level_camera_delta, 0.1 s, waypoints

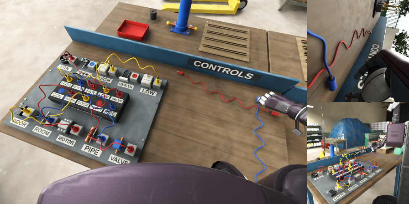R 507 555 310, 23 60 77, -96 -1 30, 16, tips 13 19 105, 13 59 106, 5 37 62, -8 34 56, -17 32 50. Base. Head 0 62. Camera 611, 0 88 47, 100 0 0

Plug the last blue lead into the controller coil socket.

R502520506499501500501t500499500i500500500m500500499l500500500 B500500500 E501500
